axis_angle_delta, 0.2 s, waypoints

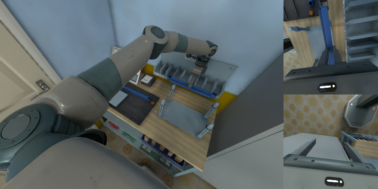R 361 -496 1041, 0 0 -100, 0 100 0, 128. L 773 65 1053, 0 0 -100, 100 0 0, 19. Base. Head 34 49. Camera 121 41 1576, 54 37 -75, 56 -83 0

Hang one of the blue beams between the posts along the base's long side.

right position: 0.0 0.0 0.0; rotation: -0.22 -0.97 0.09 0.1
left position: 0.6 -5.1 -1.9; rotation: -0.17 -0.97 -0.17 0.4; gripper: 0.0
base: 0.0 -0.1 0.0
head: -0.1 0.0
